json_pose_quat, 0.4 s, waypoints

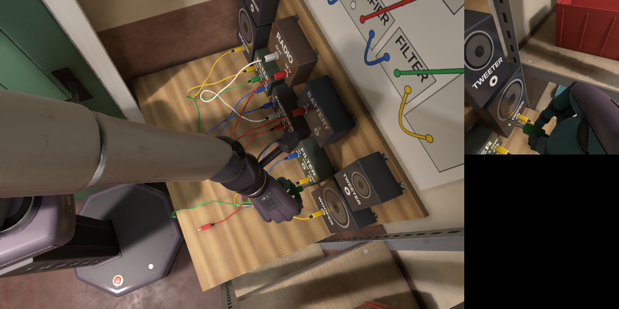R 595 -187 265, 56 15 -82, 10 -99 -12, 2, tips 17 35 124, 16 58 126, 7 45 63, -10 43 56, -22 42 51. Base. Camera 404 -233 892, 15 27 -95, 92 -38 4
{"arm": {"position": [0.595, -0.187, 0.265], "rotation": [0.070, -0.953, -0.029, -0.295], "gripper": 0.002, "thumb": [0.017, 0.035, 0.124], "index": [0.016, 0.058, 0.126], "middle": [0.007, 0.045, 0.063], "ring": [-0.010, 0.043, 0.056], "little": [-0.022, 0.042, 0.051]}, "base": [0.000, 0.000, 0.000]}

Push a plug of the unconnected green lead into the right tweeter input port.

{"arm": {"position": [0.597, -0.213, 0.327], "rotation": [0.064, -0.953, -0.029, -0.295], "gripper": 0.000, "thumb": [0.017, 0.045, 0.121], "index": [0.017, 0.049, 0.123], "ring": [-0.010, 0.042, 0.056], "little": [-0.021, 0.041, 0.052]}}
